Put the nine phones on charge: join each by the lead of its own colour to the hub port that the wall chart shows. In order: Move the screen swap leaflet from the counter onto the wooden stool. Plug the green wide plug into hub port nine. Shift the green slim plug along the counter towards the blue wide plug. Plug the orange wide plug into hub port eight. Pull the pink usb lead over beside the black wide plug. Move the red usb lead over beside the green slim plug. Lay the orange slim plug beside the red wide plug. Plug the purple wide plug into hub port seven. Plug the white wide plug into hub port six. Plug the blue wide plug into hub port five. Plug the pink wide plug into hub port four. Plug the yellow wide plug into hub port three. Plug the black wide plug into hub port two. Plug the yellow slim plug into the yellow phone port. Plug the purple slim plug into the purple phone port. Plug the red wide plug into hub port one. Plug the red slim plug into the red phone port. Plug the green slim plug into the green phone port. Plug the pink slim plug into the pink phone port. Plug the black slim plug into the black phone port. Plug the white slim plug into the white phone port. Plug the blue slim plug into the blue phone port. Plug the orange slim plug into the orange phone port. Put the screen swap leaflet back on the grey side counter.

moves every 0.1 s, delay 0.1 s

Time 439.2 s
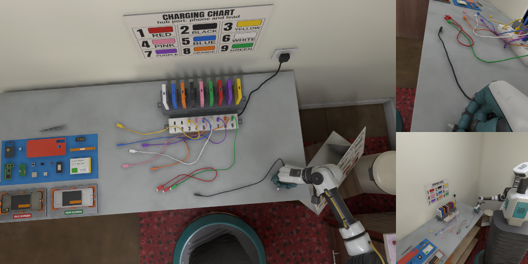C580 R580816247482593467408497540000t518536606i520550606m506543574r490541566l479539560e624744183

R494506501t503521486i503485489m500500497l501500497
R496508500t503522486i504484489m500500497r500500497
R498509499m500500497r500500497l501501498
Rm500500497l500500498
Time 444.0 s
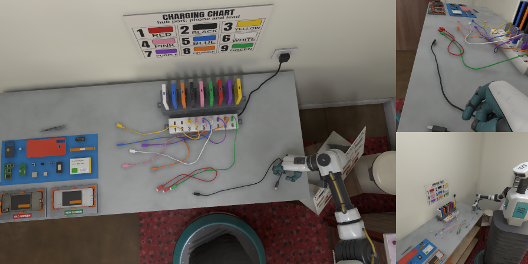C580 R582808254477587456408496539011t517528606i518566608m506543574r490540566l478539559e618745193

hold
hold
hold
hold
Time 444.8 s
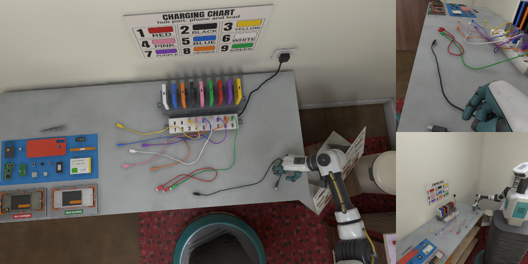C580 R582808254477587456408496539011t517528606i518566608m506543574r490540566l478539559e618745193

hold
hold
hold
hold
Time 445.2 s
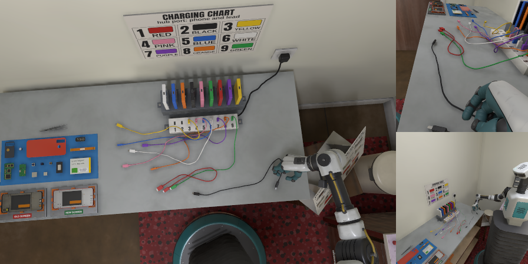C580 R582808254477587456408496539011t517528606i518566608m506543574r490540566l478539559e618745193

hold
hold
hold
hold
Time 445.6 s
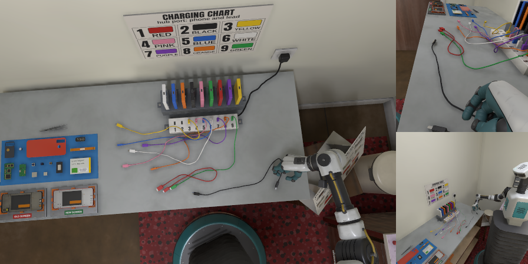C580 R582808254477587456408496539011t517528606i518566608m506543574r490540566l478539559e618745193

hold
hold
hold
hold
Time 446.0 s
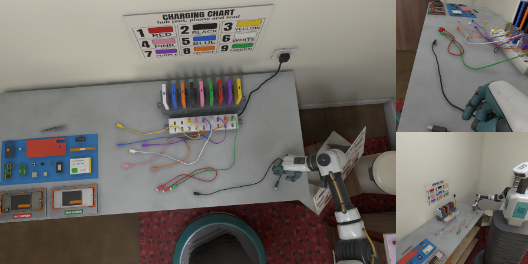C580 R582808254477587456408496539011t517528606i518566608m506543574r490540566l478539559e618745193

hold
hold
hold
R496507493505499497500
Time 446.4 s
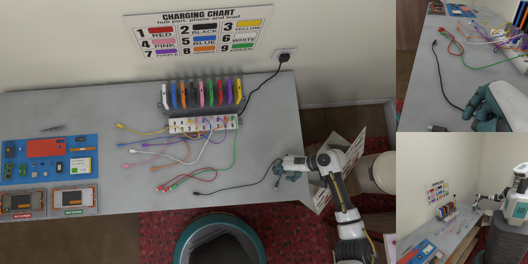C580 R582808254477587456408496539011t517528606i518566608m506543574r490540566l478539559e618745193

R493513486510499495500
R492515483512498494500
R493515485511498495500
R495515489507499497500
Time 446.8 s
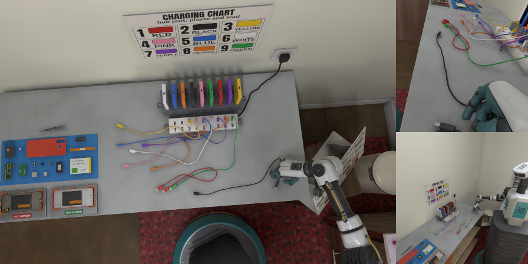C580 R580813249485593467407498537011t517528606i518566608m506543574r490540566l478539559e624744184

R496514493
R497511497
R498508498
hold
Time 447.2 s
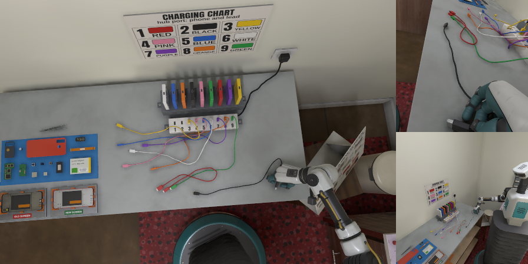C580 R579818247486595471407498537011t517528606i518566608m506543574r490540566l478539559e623746182

R499502499
Rt500505500i500495500
hold
Ri501495500
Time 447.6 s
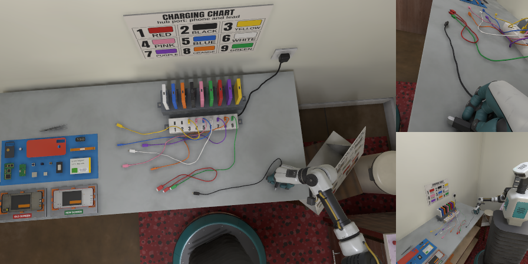C580 R579819247486595471407498537010t518529606i517565608m506543574r490540566l478539559e622747182

Rt500502500i501495500
Ri501495500
Rt500502500i500495500
Rt500503500i500495500
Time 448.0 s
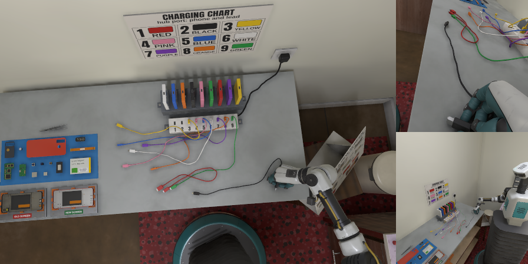C580 R579819247486595471407498537002t517533606i519558608m506544574r490540566l478539559e622747182

Rt500503500i500495500
Rt500501499i500498498
Rt501505496i502494495m500500497r500500498l500500498
Rt501510494i502490493r500500497l501500497
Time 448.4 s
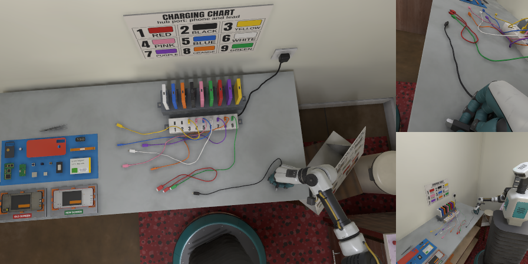C580 R578819247486595471407498537000t517535607i519555609m506544574r490540566l478539559e622746182

Rt501513494i502488493m500500497
Rt501512494i502488493m500500497r500500497l501501497
Rm500500497r500500497
Rm500500497l500500498
